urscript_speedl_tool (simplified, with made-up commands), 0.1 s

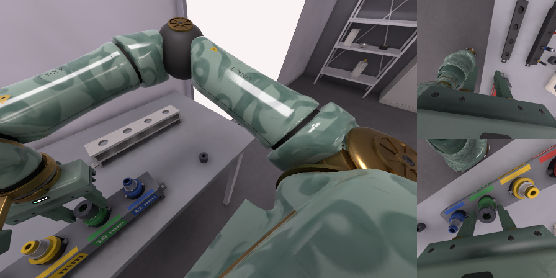R -262 319 101, 0 100 0, -87 0 -50, 47. L -433 258 -217, 0 100 0, -68 0 74, 35. Base. Head -46 46. Camera 1310, 0 72 70, 100 0 0

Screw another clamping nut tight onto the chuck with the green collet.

right: speedl(in_tool([-0.003, -0.010, 0.006, 0.03, 0.02, -2.03]), a=5)
right: rq_move(146)
left: speedl(in_tool([0.000, 0.000, 0.000, 0.00, 0.00, 0.00]), a=5)
left: rq_move(173)
set_base([0.000, 0.000, 0.00])
set_head([0.00, 0.00])
